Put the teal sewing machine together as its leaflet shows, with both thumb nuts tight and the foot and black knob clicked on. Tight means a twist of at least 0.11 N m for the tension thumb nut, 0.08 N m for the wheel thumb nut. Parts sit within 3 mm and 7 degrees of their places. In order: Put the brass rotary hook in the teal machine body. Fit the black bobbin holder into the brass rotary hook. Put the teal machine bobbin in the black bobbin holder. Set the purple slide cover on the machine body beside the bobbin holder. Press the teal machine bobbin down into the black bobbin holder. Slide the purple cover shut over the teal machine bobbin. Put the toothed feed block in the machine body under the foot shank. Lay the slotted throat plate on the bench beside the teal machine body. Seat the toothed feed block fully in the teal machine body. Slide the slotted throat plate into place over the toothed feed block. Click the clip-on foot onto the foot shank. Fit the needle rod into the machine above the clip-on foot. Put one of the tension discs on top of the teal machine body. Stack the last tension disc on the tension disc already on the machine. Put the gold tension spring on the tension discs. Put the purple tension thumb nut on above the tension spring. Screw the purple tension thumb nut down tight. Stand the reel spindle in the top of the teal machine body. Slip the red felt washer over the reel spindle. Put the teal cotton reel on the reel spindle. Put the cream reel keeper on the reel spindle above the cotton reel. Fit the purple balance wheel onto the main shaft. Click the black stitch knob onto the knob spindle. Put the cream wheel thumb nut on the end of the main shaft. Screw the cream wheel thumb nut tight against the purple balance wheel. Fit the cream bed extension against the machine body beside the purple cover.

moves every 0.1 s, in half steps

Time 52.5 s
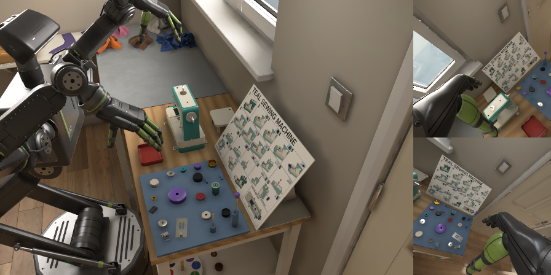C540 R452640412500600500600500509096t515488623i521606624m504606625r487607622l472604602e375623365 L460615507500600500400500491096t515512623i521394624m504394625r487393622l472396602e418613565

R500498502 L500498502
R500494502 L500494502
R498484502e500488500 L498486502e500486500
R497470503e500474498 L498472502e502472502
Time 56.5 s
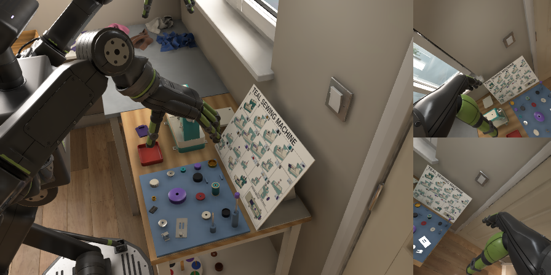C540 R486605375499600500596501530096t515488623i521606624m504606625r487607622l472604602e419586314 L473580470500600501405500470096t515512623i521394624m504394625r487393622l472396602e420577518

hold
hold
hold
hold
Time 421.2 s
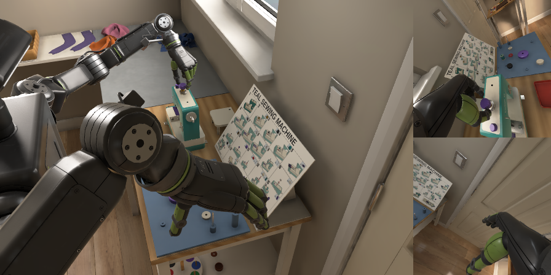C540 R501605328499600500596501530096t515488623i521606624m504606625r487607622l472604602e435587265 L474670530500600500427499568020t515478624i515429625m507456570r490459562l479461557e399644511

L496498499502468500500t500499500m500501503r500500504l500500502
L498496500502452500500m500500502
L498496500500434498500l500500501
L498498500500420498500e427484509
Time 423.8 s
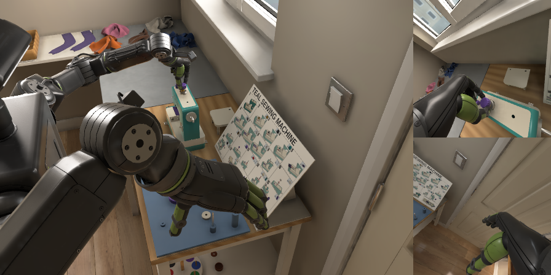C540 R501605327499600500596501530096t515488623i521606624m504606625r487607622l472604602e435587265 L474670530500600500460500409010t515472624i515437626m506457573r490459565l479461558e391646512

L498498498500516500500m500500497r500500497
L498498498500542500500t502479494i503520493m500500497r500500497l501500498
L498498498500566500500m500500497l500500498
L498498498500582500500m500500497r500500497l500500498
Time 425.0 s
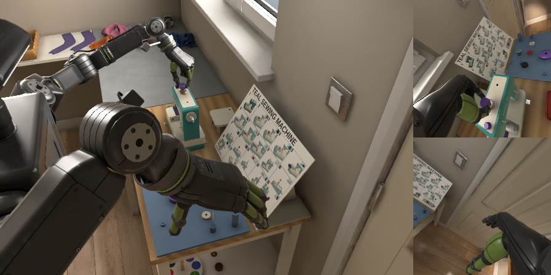C540 R501604328499600500596501530096t515488623i521606624m504606625r487607622l472604602e435587265 L474670530500600501413500549009t516471624i515437626m506456563r490458557l478459552e392644512

L499496496500554500500m500499499r500499499l500499499
L498496498500526500500
hold
hold
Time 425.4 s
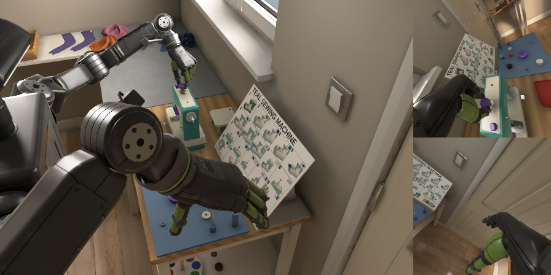C540 R501604328499600500596501530096t515488623i521606624m504606625r487607622l472604602e435587265 L474670530500600500428500569010t516471625i515438625m506455562r490458556l478458551e399644511

hold
Lt500489497i502510497
Lt501500500i500501500
Lt500502500i500498500
Lt500504500i500496500
Lt500506500i500492500m500500502r500501502l500501501
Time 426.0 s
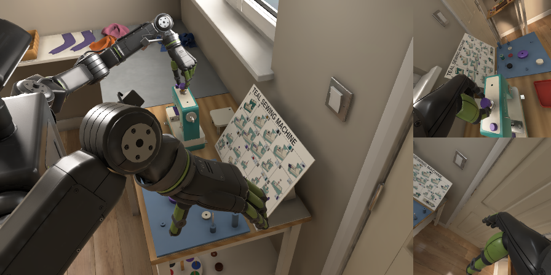C540 R501604328499600500596501530096t515488623i521606624m504606625r487607622l472604602e435587265 L474670530500600500428500569014t516474625i515435626m506455562r490458556l478458551e400643511

L498498498t500505500i500493500m500503504r500502506l501503503
Lt500502500i500496500m500501508r500501505l500501504
Lt499500500m500502508r500501503l501501503
Lm500500506r500500502l501500506
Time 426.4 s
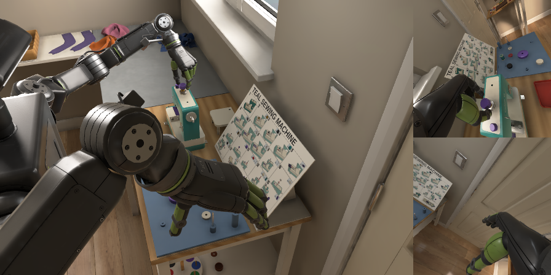C540 R501605328499600500596501530096t515488623i521606624m504606625r487607622l472604602e435587265 L474670530500600500428500569020t516478625i515429626m507457570r490459561l478460554e400644511

Lm500500502r500500502
L496498499502494500500t500499500m500500502r500500502
L498498500502484500500r500500502
L498496500500468500500m500500502r500500502
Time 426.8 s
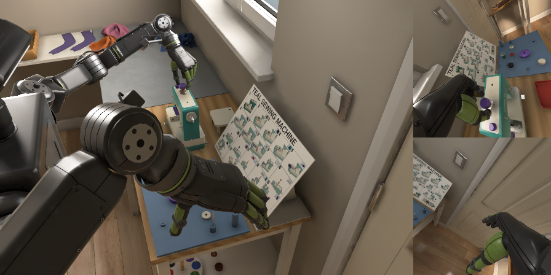C540 R501605328499600500596501530096t515488623i521606624m504606625r487607622l472604602e435587265 L474670530499600501424499565019t515477625i515429626m507457573r490459563l479460559e398644512

L498496500500450500500r500500502
L498498500500434498500m500499501r500500502e430492510
L498498498500422498500
L498498498500414498500
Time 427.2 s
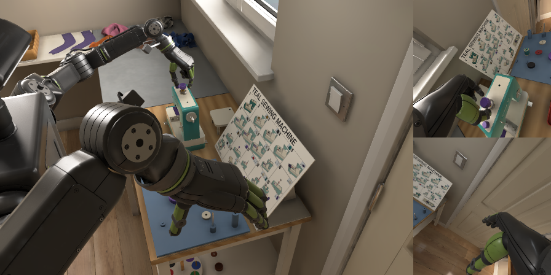C540 R500604328499600500596501530096t515488623i521606624m504606625r487607622l472604602e435587265 L474670530499600501403499523019t515477625i515429626m507457574r490460566l479460559e384643513

L500498498500412498500
L500498500498412498500
L500498500498410498500
L498498500500410500500
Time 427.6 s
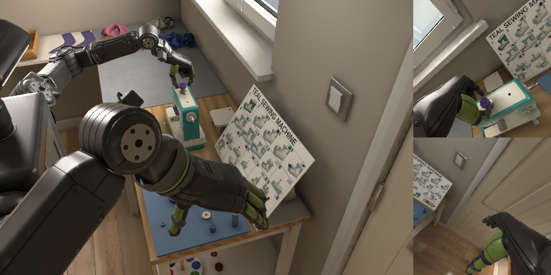C540 R500604327499600500596501530096t515488623i521606624m504606625r487607622l472604602e435587265 L474670530500600500409500458019t515477625i515429626m507457574r490460566l479460559e378640514

L500498500500410500500
L500498500500416500500
L500498500500428500500
L498498500500448500500
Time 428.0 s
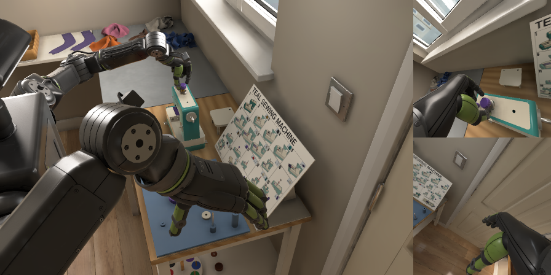C540 R501604327499600500596501530096t515488623i521606624m504606625r487607622l472604602e435587265 L474670530501600500444500417019t515477625i515429626m507457574r490460566l479460559e388645513

L498498500500476500500
hold
L497498497500498502500
Lt500493500i500506500
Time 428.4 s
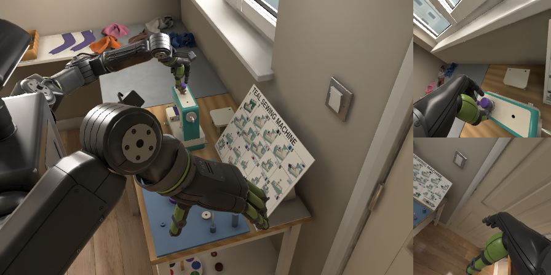C540 R501604327499600500596501530096t515488623i521606624m504606625r487607622l472604602e435587265 L474670530500600500460500409019t515477625i515429626m507457574r490460566l479460559e391646512

hold
Li500506500
Li500506500
Lt500500499i500506500
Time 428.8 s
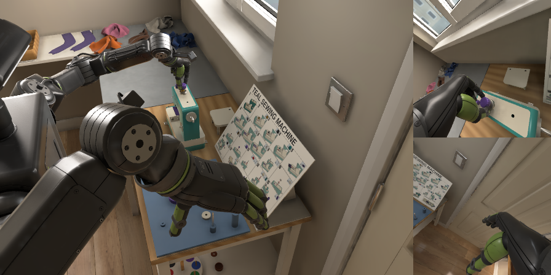C540 R501605327499600500596501530096t515488623i521606624m504606625r487607622l472604602e435587265 L474670530500600500460500408011t515472625i515435626m507457574r490460566l479460559e391646512

Lt500493498i500506498
Lt501485496i502512496m500500497r500500498l500500498
L498498500t502478493i503518493r500500497
L498498500500516500500t502477493i503519493m500500497l500500497
L498498500500542500500i503519493m500500497r500500497
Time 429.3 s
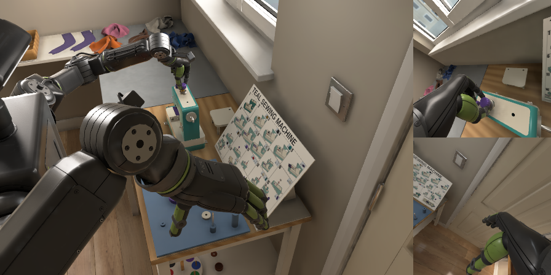C540 R501605327499600500596501530096t515488623i521606624m504606625r487607622l472604602e435587265 L474670530500600500451500413009t515471624i515437625m507456571r490460563l479460557e390646512

L498498500500566500500m500500497r500500497l501500498
L500498500500584500500m500500497l501499498
L500498498498592500500t502479493m500500497r500500497l501499498
L498496498498594500500
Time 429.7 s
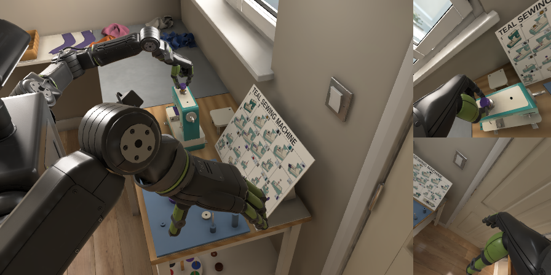C540 R500604327499600500596501530096t515488623i521606624m504606625r487607622l472604602e435587265 L474670530499600500409499458009t515470624i515437625m507456567r490460560l479460554e380641513

L498496498500594500500m500500497r500499497l500500498
L500496498500594498500
L501496496498594498500m500500497r499499498l500500498
L498496498500594500500
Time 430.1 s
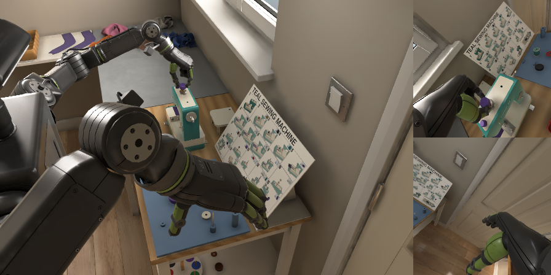C540 R500604328499600500596500530096t515488623i521606624m504606625r487607622l472604602e435587265 L474670530500600501403499526009t516470624i515436625m507456564r490459557l479459552e383642513

L499496496500590500500
L499496496500578500500t501479493m500499499r500499499l500499499
L499496496500554500500
L499496496500526500500
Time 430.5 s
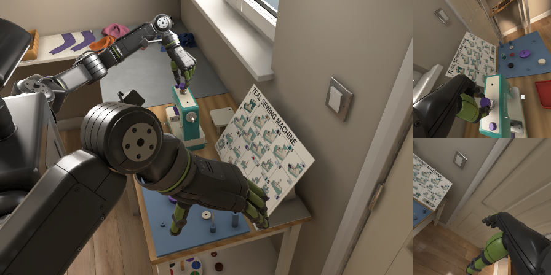C540 R501604328499600500595501530096t515488623i521606624m504606625r487607622l472604602e435587265 L474670530500600500427500568009t516471624i515437625m507455563r490458556l478458551e398644512

hold
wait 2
Lt500489497i501510497
Lt500499500i500500501
Lt500502500i500498500
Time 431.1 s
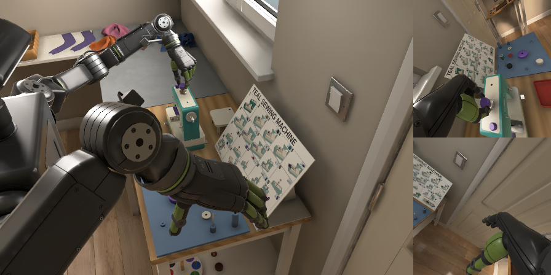C540 R501604328499600500596501530096t515488623i521606624m504606625r487607622l472604602e435587265 L474670530500600500428500569011t515472625i515436625m507455563r490458556l478458551e399643511

Lt500504500i500496500
Lt500506499i500493499m500500502r500501502l500501501
Li500494500m500500504l500502504
Lt500503500m499500506r500501506l500501503
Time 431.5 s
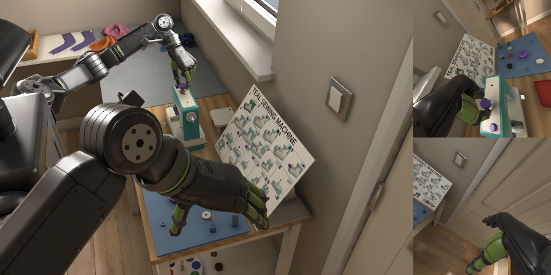C540 R501605328499600500596501530096t515488623i521606624m504606625r487607622l472604602e435587265 L474670529500600500428500569018t515476624i515431625m507455564r490459557l478459552e399643511

Lt499500500i500499500m499500506r500501504l501502503
L498498500502494500500t500499500m499500506l501501504
L498498500502482500500m500500502r500500502
L498498500500466500500m500500502r500500502
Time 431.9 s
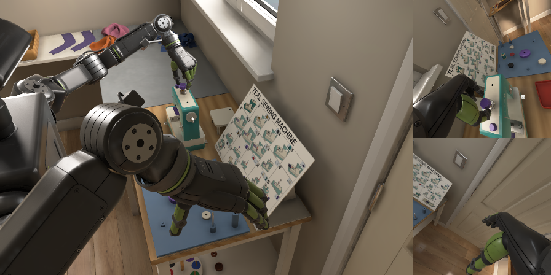C540 R501605328499600500596501530096t515488623i521606624m504606625r487607622l472604602e435587265 L474670530500600501424499565020t515478624i515429625m506456571r490460562l479461557e397644512

L496498499500452500500m500500502r500500502l500500502e447498509
L498496500500436500500m500500502r500500502
L498496498500422500500r500500502
L500498498500414498500m500501501r500500502
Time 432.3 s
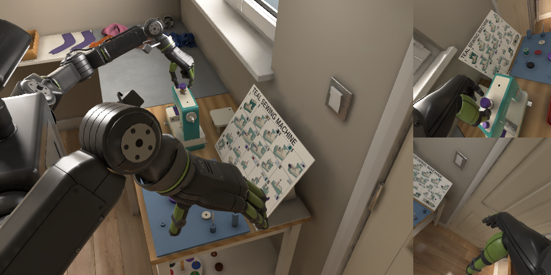C540 R500604328499600500596501530096t515488623i521606624m504606625r487607622l472604602e435587265 L474670530499600501403498524020t515477624i515429625m506456573r490460565l479461559e385643513

L500498500500410498500
L500498500498410498500
L500498500498410498500m500500501
L498498500500412498500
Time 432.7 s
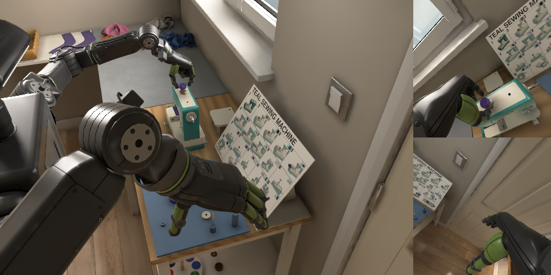C540 R500604327499600500596501530096t515488623i521606624m504606625r487607622l472604602e435587265 L474670530500600500409500458020t515477624i515429625m506457574r490460566l479461559e378640514

L498498500500410500500
L500498500500416500500
L500498500500426500500
L498498500500448500500
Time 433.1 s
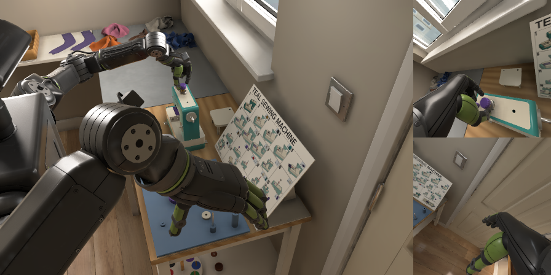C540 R501604327499600500596501530096t515488623i521606624m504606625r487607622l472604602e435587265 L474670530501600500450500414020t515477624i515429625m506457574r490460566l479461559e388645513

L498498498500476502500
hold
hold
L498498500500500500500t500496500i500504500
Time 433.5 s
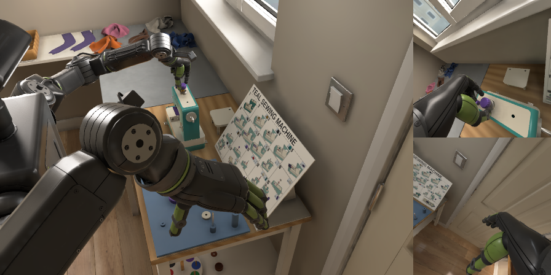C540 R501604327499600500596501530096t515488623i521606624m504606625r487607622l472604602e435587265 L474670530500600500459500409020t515477624i515429625m506457574r490460566l479461559e391646512

hold
Lt500496500i500505500
Lt500496500i500505500
Li500505500
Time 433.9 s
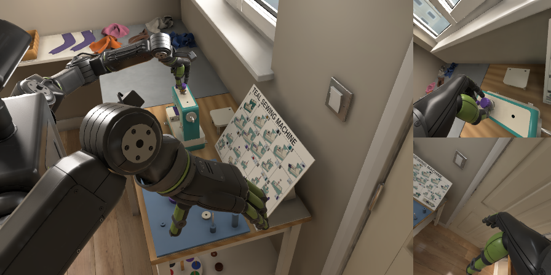C540 R501605327499600500596501530096t515488623i521606624m504606625r487607622l472604602e435587265 L474670530500600500459500409013t515473624i515434625m506457574r490460566l479461559e391646512

Lt500501500i500505500
Li500505500
Lt501493498i501507498m500500499r500500499
Lt501485496i502513495m500500497r500500497l500499498
Lt502479494i503519493l501500497
L497498497500516500500i503518493m500500497r500500497l501499497
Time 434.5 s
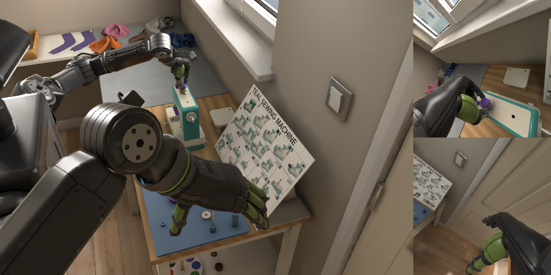C540 R501605328499600500596501530096t515488623i521606624m504606625r487607622l472604602e435587265 L474670530500600500459500409010t515472624i515438625m506456572r490460564l479461558e391646512

L498498498500542500500m500500497r500500497l501499498
L498498498500566500500m500500497r500500497l501500498
L498498498500582500500m500500497r500500497l500500498e443466508
L498498498500592500500
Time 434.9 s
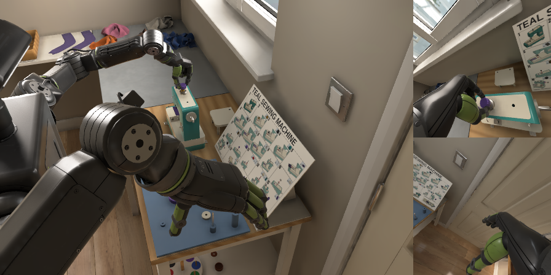C540 R501604328499600500596501530096t515488623i521606624m504606625r487607622l472604602e435587265 L474670530499600500424500435009t515471624i515438625m506456569r490460560l479460555e381641514

L498498498498594500500m500500497r500500497l500500498
L498496498498594500500
L498496498500594500500m500500497r500499498l500499498
L499496496500594500500
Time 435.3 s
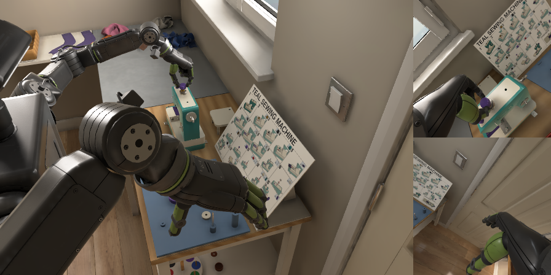C540 R500604328499600500596501530096t515488623i521606624m504606625r487607622l472604602e435587265 L474670530499600500400499500009t515471624i515437625m507456566r491460558l479460553e380640514

L498498498500594500500m500499497r499499499l500499499
L498496498500590498500
L497496497500578498500r499499499l500499499
L497496497500556500500
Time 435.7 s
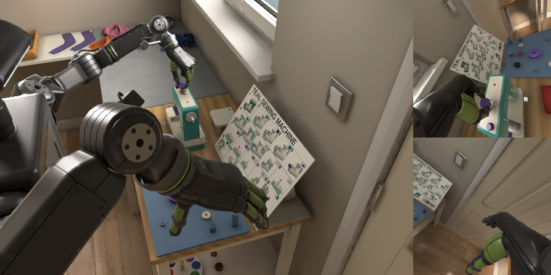C540 R501604328499600500596501530096t515488623i521606624m504606625r487607622l472604602e435587265 L474670530500600501417500556010t516471624i515437625m507455563r490459557l479459552e395643512

hold
Lr500498499
hold
L498496498500500500500
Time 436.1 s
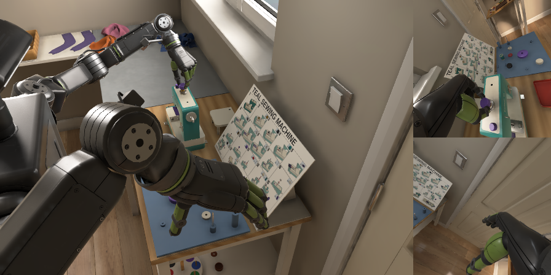C540 R501604328499600500596501530096t515488623i521606624m504606625r487607622l472604602e435587265 L474670530500600501428499569010t516471624i515438625m507455563r490457556l478458551e399643512

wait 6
Lt500490498i501509498
Lt500499500i500501500
Lt500502500i500498500
Lt500504500i500496500
Lt500504500i500496500
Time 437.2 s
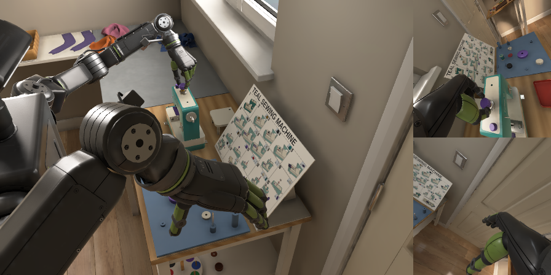C540 R501604328499600500596501530096t515488623i521606624m504606625r487607622l472604602e435587265 L474670530500600501428500569013t515474624i515436625m507455563r490457556l478458551e399643512

hold
Li500497500m500501504r500501502l500501501
Li500497500m500501506r500502506l500501503
Lr500502504l500501503
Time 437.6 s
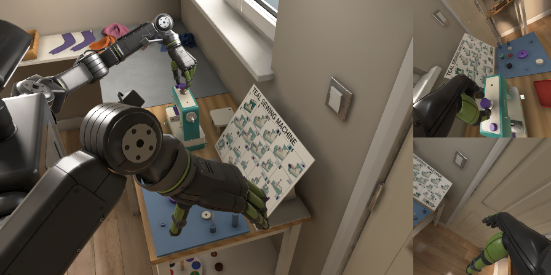C540 R501605328499600500596501530096t515488623i521606624m504606625r487607622l472604602e435587265 L474670530500600501428500569018t515477624i515431625m507456566r490458558l478459552e399643512

Lm500500506r500503504l501502506
L498498498502494500500m500500506r500502504l500501503
L498496498500482500500l500500503
L498496498500466500500l500500502
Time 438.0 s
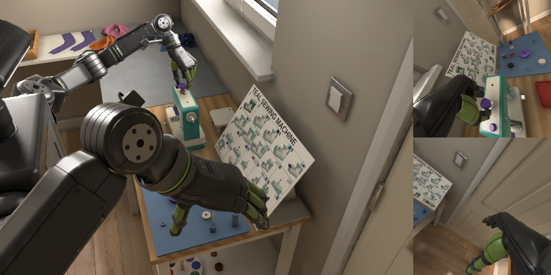C540 R501605328499600500596501530096t515488623i521606624m504606625r487607622l472604602e435587265 L474670529500600501424499565019t515477624i515429625m507457573r490461563l478460557e397643512

L498498498500450500500r500500502
L498498500500436498500
L498498500500422498500r500499501l501500501
L500498500500414500500r500499501
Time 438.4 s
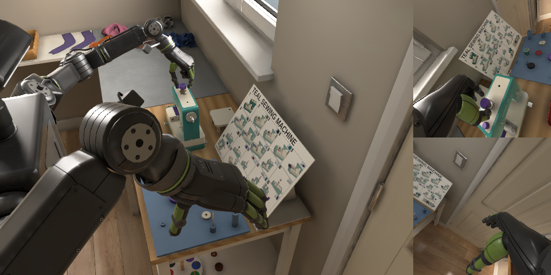C540 R500604328499600500596501530096t515488623i521606624m504606625r487607622l472604602e435587265 L474670530499600501403499523019t515477624i515429625m507457574r490461565l478461559e384643513

L500498500500412500500
L500498498500410498500
L500498498500410498500
L498498500500410498500
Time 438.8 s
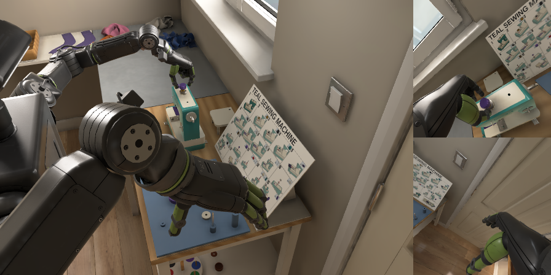C540 R500604327499600500596501530096t515488623i521606624m504606625r487607622l472604602e435587265 L474670530499600501409500458019t515477624i515429625m507457574r490460566l479461559e379640514

L498498502500410498500
L500498502500416500500e548520496
L500498500500426500500
L498498498500448500500
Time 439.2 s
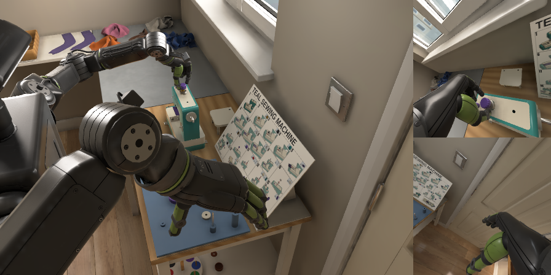C540 R501604328499600500596501530096t515488623i521606624m504606625r487607622l472604602e435587265 L474670530501600501450501413019t515477624i515429625m507457574r490460566l479461559e388644513

L498500498500476502500
hold
hold
Lt500495500i500505500
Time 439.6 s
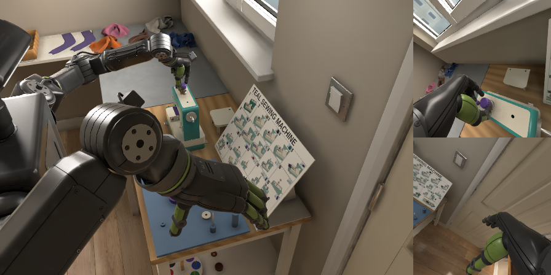C540 R501605327499600500596501530096t515488623i521606624m504606625r487607622l472604602e435587265 L474670530500600501459501409019t515477624i515429625m507457574r490460566l479461559e391645512

hold
Lt500495500i500505500
Lt500496500i500505500
Lt500496500i500505500
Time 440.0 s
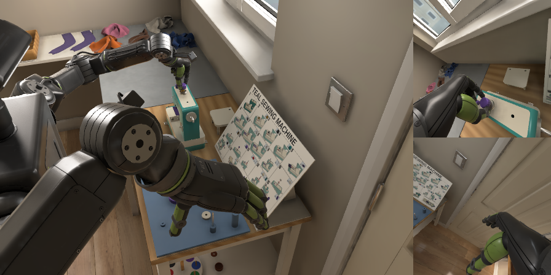C540 R501605327499600500596501530096t515488623i521606624m504606625r487607622l472604602e435587265 L474670530500600500459500409012t515473625i515435626m507457574r490460566l479461559e391645512

Lt500499500i500501500
Lt500493498i501507498m500500499r500500499
Lt501485495i502514495m500500497r500500497l500500497
Lt502480493i503520493
Li503519493m500500497r500500497
L498496500500514500500t501480494i503519493m500500497r500500497l501499498
L498496500500542500500m500500497l501499498
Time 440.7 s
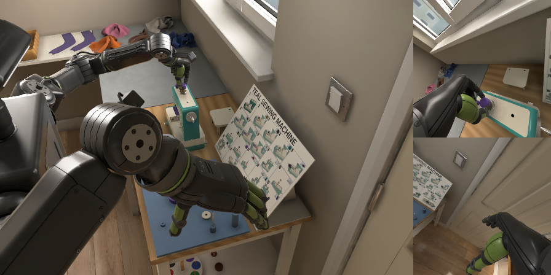C540 R501605327499600500596501530096t515488623i521606624m504606625r487607622l472604602e435587265 L474670530500600500456500410009t515471624i515437625m507456570r490460562l479460556e390645513

L498496498498566500500m500500497r500500497l501499498
L498496498498582500500t502480494m500500497r500500497l500500498
L498496498500592500500
L498496498500596500500m500500497r500499497l500500498
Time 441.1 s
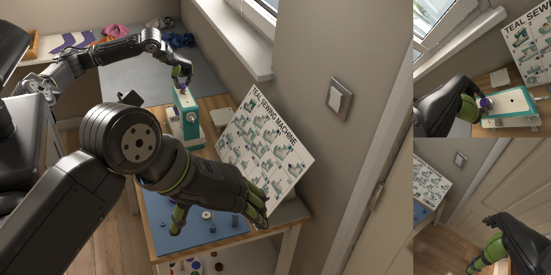C540 R500604328499600500596501530096t515488623i521606624m504606625r487607622l472604602e435587265 L474670530499600500414499449009t515471624i515437625m507456566r490460559l479460553e380640514

L498496498498594500500
L499496496498594498500
L499496496498594498500m500499498r499499499l500499499
L498496498500596500500
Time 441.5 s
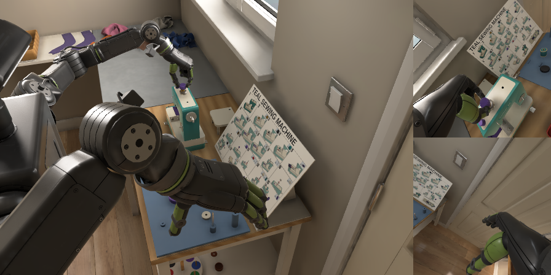C540 R500604328499600500596501530096t515488623i521606624m504606625r487607622l472604602e435587265 L474670530499600500401499517009t516471624i515437625m507456564r490459557l479459552e383641514

L498496498500590500500
L499496496500578500500r500498499
L499496496500554500500
L499496496502526500500
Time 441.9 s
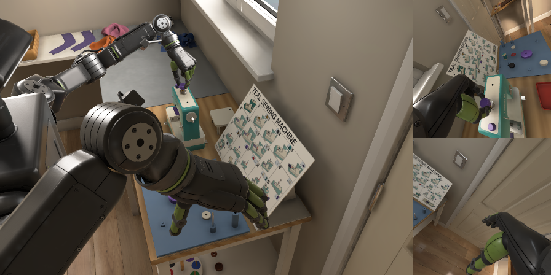C540 R501604328499600500596501530096t515488623i521606624m504606625r487607622l472604602e435587265 L474670530500600500424500565010t516471624i515437625m507455563r490458556l478458551e398643512

hold
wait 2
Lt500489497i501509497
Lt500499500i500500501
Lt500502500i500498500
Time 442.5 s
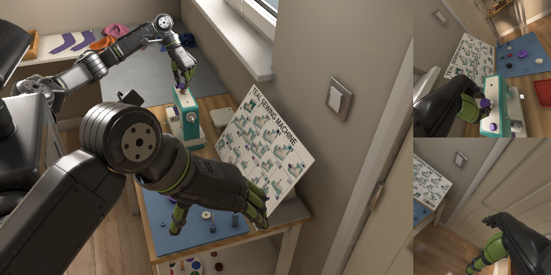C540 R501604328499600500596501530096t515488623i521606624m504606625r487607622l472604602e435587265 L474670530500600501428499569012t516473625i515436625m507455563r490457556l478458551e399643512

Lt500504500i500496500
Lt500505499i500494499m500500502r500501502l500501502
Li500494500m500503504r500503503l500501504
Lm499500506r500502506l500501503
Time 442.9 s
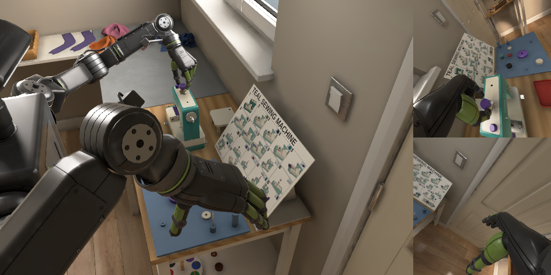C540 R501605327499600500596501530096t515488623i521606624m504606625r487607622l472604602e435587265 L474670529500600501428499569019t516477624i515431625m507456565r490458558l478459553e399643512

Lt499500500m499500506r500501504l501502503
L498498500500494500500m500500506l501502503
L498498500500482500500m500500505r500500502l501501503
L498496500500468498500m500501503r500500502l501501502
